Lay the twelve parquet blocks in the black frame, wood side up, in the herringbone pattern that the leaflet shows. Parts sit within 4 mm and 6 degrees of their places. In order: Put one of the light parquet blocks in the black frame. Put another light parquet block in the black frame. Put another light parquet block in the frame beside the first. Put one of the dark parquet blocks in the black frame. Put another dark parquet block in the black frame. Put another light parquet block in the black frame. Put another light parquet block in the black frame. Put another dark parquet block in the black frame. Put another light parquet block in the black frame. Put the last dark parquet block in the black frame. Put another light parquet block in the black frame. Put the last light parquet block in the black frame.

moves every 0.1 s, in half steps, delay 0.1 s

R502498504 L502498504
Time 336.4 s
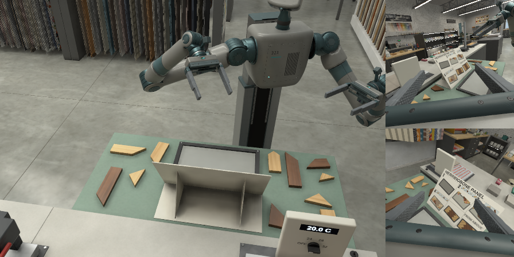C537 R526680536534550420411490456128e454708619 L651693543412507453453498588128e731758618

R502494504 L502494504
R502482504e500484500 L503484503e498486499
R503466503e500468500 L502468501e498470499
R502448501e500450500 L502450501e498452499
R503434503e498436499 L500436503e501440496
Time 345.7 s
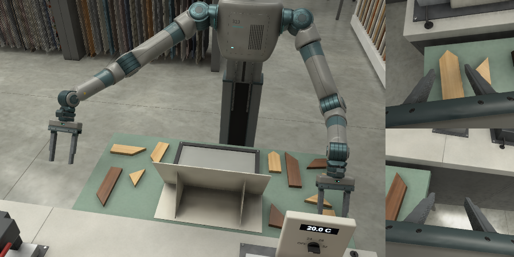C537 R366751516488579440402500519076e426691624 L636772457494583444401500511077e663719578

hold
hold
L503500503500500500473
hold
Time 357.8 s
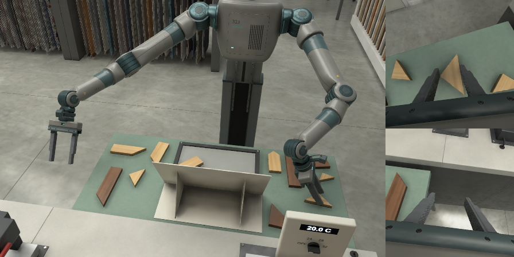C537 R366751516488579440402500519076e426691625 L636773489550585483469500405053e660694560

L484448507500518500500
L470444512500528500500
L459452516500540500500
L452460518500546500500
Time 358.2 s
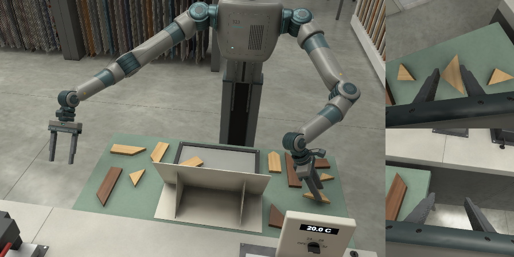C537 R366751516488579439402500519076e426691625 L631765490547585475454500411053e664691560

L446470518500552500500
L445476520500552500500
L444482519502554501500
L442484520502552501500
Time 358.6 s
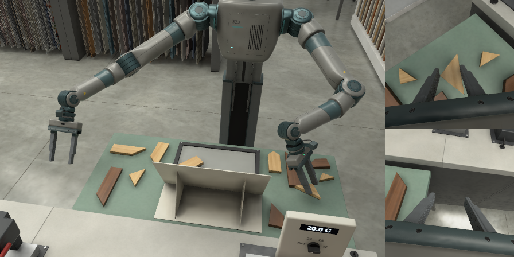C537 R366751516488579439402500519076e426691625 L623761493540585465434500425053e668689561

L444486522500554500500
L441488522500554500500e514486501
L441490522500554500500e514486501
L441490522500552500500e513486500
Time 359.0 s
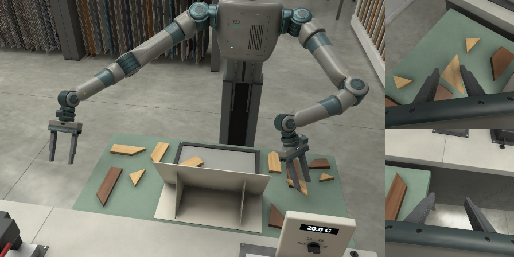C537 R366751516488579439402500519076e426691624 L614760495529584455415500447053e671687561

L443492523502552501500e514488501
L441492525502554501500
L440492523502554501500
L440494526500554500500
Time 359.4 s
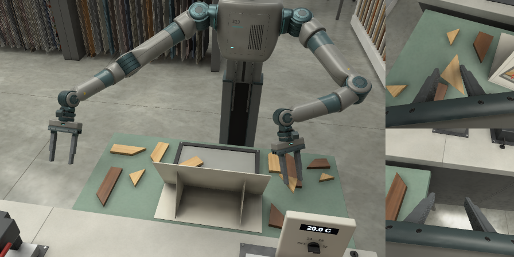C537 R366751516488579440402500519076e426691624 L605759499515585449404500473053e674685562

L440494526500554500500
L440496526500554500500
L440496526500554500500
L440496526502554501500e507486498
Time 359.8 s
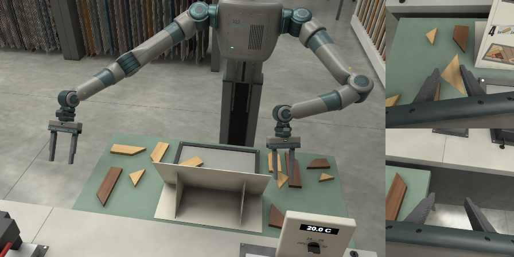C537 R366751516488579439402500519076e426691624 L595758502500585447400501501053e676684562

L442496527500554503500e505482497
L442496527500552503500
L440496529499554502500
L440498529500552500500
